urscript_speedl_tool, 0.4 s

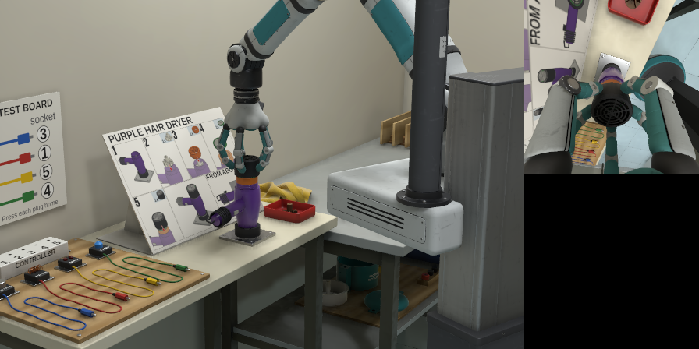R -38 520 1980, 0 100 0, 32 0 -95, 54, tips 0 -35 146, 34 -11 146, 21 29 146, -21 28 146, -33 -11 146. Camera 706, 0 27 96, 100 0 0

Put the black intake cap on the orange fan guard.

speedl(in_tool([-0.001, 0.000, 0.021, 0.00, 0.00, 0.74]), a=5)
rq_move(192)
set_thumb([0.000, 0.000, 0.000])
set_index([0.000, 0.000, 0.000])
set_middle([0.000, 0.000, 0.000])
set_ring([0.000, 0.000, 0.000])
set_little([0.000, 0.000, 0.000])
